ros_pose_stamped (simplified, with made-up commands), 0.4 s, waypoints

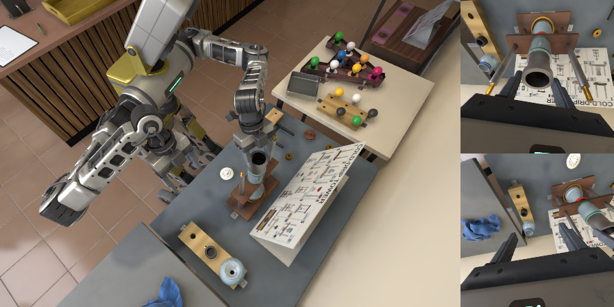R 328 -287 1083, 33 -9 -94, 24 97 0, 84. L 486 -119 1037, 30 -17 -94, 48 87 0, 60. Base. Camera 586 -487 1729, -23 43 -87, 90 44 -2
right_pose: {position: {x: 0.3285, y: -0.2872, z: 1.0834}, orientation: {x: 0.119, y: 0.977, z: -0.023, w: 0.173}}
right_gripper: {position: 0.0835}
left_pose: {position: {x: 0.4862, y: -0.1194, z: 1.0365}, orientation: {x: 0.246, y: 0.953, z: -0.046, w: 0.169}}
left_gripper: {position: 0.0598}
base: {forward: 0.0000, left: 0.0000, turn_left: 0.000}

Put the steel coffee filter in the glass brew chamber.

right_pose: {position: {x: 0.3285, y: -0.2872, z: 1.0838}, orientation: {x: 0.119, y: 0.977, z: -0.023, w: 0.173}}
left_pose: {position: {x: 0.4862, y: -0.1195, z: 1.0271}, orientation: {x: 0.246, y: 0.953, z: -0.046, w: 0.169}}
left_gripper: {position: 0.0498}
